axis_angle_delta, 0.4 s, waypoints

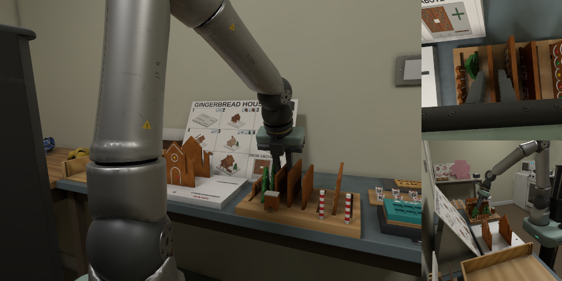R 496 -110 91, 44 -1 -90, -1 -100 0, 20. Base. Camera -213 -270 299, 87 47 -18, 47 -88 -4

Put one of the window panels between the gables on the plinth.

position: 0.1 0.0 -0.8; rotation: 0.02 -0.79 0.61 0.1
